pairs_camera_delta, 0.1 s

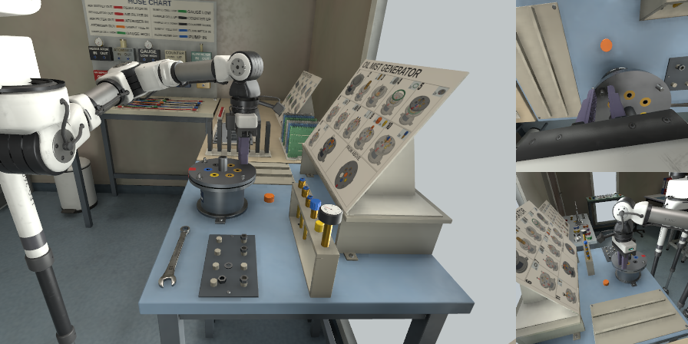R -39 -38 756, -5 91 41, 18 41 -89, 21. Camera 1237, 5 -92 -40

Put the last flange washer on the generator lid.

position x=+1 y=-21 z=-15
